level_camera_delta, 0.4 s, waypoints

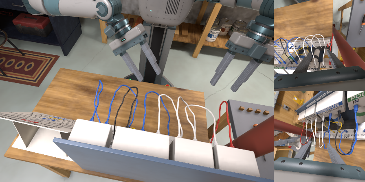R 70 435 399, 56 70 -43, -73 67 13, 70. L 336 421 353, -21 93 -30, 97 17 -17, 70. Base. Camera 800, 5 80 59, 100 -6 0

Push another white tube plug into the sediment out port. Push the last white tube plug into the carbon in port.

done
